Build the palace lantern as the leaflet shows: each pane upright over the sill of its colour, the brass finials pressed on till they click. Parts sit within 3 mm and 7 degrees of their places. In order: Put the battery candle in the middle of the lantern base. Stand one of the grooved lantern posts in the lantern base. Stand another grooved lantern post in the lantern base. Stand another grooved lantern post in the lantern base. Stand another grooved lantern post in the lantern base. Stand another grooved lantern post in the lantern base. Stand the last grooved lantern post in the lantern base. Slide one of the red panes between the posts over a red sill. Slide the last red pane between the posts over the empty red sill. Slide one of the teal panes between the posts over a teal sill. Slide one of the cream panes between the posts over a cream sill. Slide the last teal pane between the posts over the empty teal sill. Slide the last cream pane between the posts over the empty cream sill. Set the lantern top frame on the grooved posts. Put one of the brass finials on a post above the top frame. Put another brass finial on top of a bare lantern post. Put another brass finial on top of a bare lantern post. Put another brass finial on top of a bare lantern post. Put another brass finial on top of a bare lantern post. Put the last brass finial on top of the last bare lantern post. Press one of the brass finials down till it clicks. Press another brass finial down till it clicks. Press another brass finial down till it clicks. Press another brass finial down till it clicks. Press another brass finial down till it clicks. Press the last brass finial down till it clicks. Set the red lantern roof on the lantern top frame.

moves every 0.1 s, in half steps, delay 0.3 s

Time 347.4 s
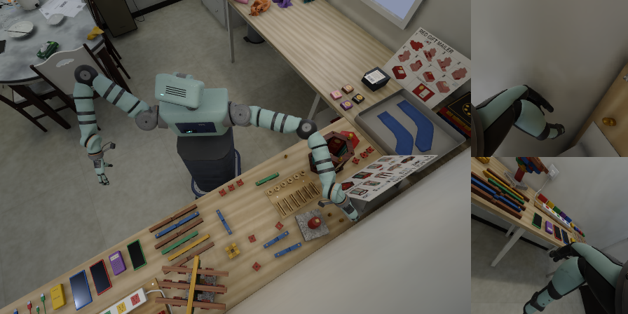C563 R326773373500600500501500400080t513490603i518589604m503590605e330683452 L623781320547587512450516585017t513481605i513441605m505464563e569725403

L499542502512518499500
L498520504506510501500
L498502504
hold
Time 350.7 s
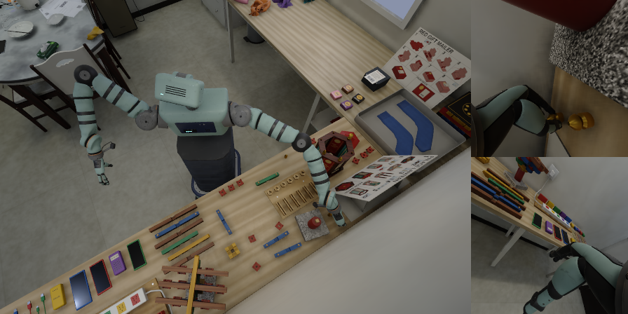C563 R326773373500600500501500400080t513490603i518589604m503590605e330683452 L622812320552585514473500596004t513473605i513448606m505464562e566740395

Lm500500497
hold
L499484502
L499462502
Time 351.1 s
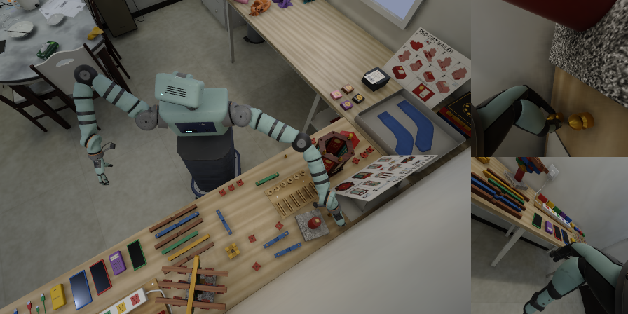C563 R326773373500600500501500400080t513490603i518589604m503590605e330683452 L623812320552585514473500596003t513472604i513449605m505463559e566740395

L499434502
L496408503
L498394504
L499390502
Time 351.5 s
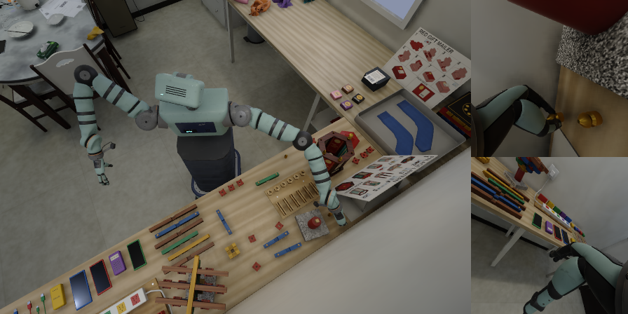C563 R326773373500600500501500400080t513490603i518589604m503590605e330683452 L623807320551585514473500596003t513472604i513449605m505463557e567738397

L499390502
L499390502
L499390502
L499390502e494462504
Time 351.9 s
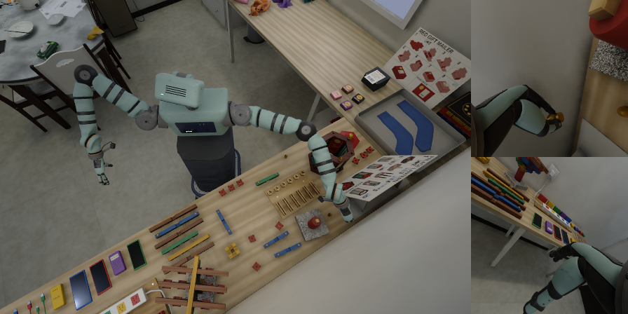C563 R326773373500600500501500400080t513490603i518589604m503590605e330683452 L622784320552585514474500596003t513472604i513449605m505463557e569727402

L499390502e494470499
L499390502e492476494
L501406503
L499428502500500500500
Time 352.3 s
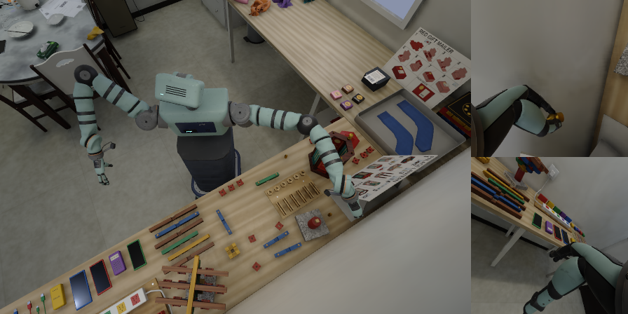C563 R326773373500600500501500400080t513490603i518589604m503590605e330683452 L622760320551585514474500596003t513472604i513449605m505463557e569718405

L499454502
L499478502
hold
hold
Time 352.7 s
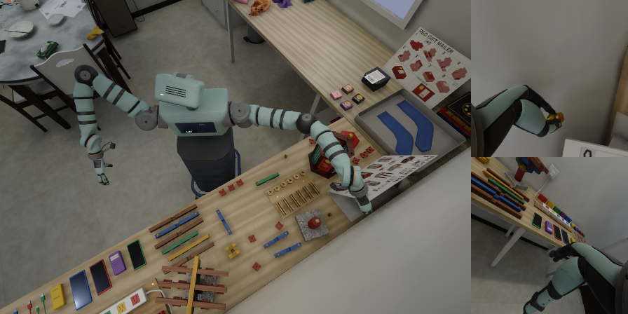C563 R326773373500600500501500400080t513490603i518589604m503590605e330683452 L622742320551585514474500596003t513472604i513449605m505463557e568714404

B500501501
B499504509
B497510523
B495516539
B493522552
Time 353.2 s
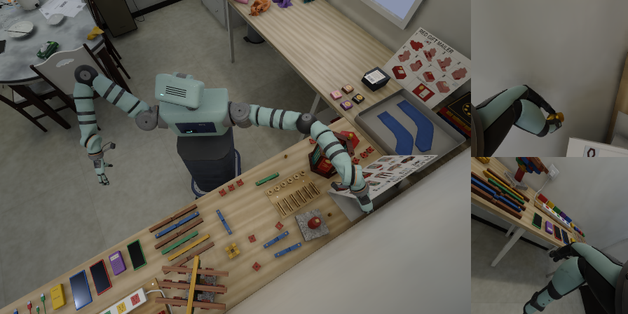C563 R326773373500600500501500400080t513490603i518589604m503590605e330683452 L623741320551585514473500596003t513472604i513449605m505463557e567713404

B491526561
B490528566
B491528566
B492526561
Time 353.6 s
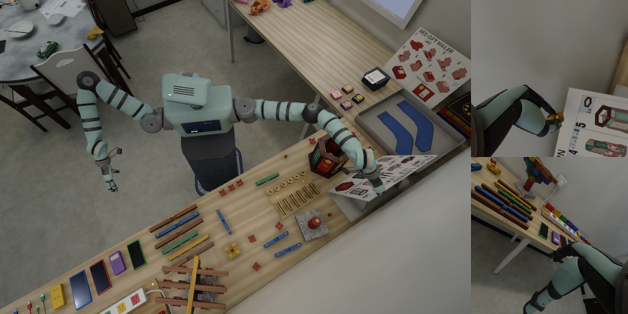C563 R341773362500600500512500401080t513490603i518589604m503590605e337683442 L642740344550585520463500593003t513472604i513449605m505463557e579713420

B493522551
B494516539
B496510524
L491492500
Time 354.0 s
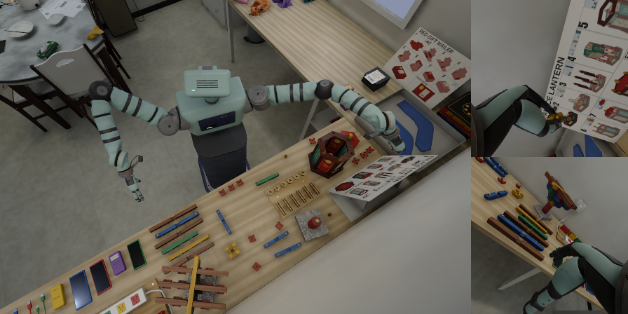C563 R374773350499600500531500405080t513490603i518589604m503590605e353683427 L673741391544585529445500584003t513472604i513449605m505463557e594713453

hold
hold
hold
hold
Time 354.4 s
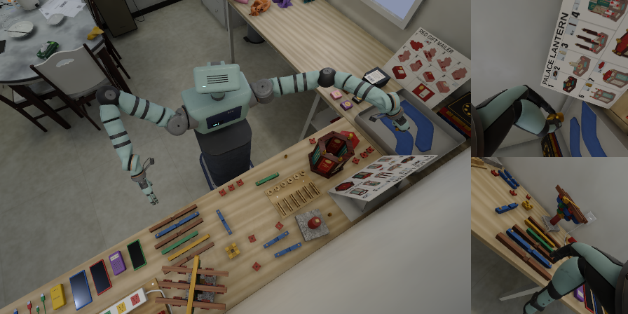C563 R388773347499600500539500408080t513490603i518589604m503590605e360683421 L682741412542585532439500579003t513472604i513449605m505463557e598713468

hold
hold
hold
hold
